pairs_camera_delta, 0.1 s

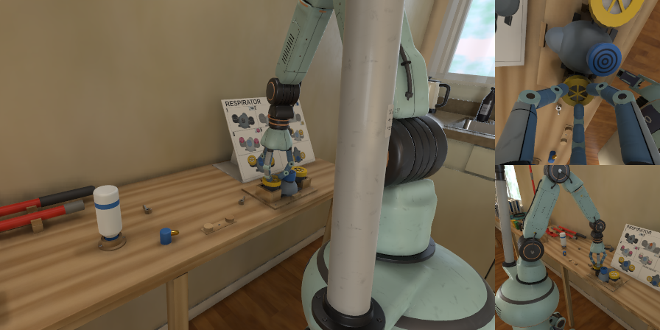R 79 28 875, -8 92 38, 50 37 -79, 33, tips 0 -25 147, 21 12 147, -21 15 147. Base. Camera 438, 8 -92 -38

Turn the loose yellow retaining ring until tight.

position x=-1 y=+5 z=+2 rotation rx=+0.0 ry=+0.5 rz=+0.1 grip=+7 thumb thumb_x=+0 thumb_y=-2 thumb_z=+1 index index_x=+4 index_y=+3 index_z=+2 middle middle_x=-5 middle_y=-3 middle_z=+1
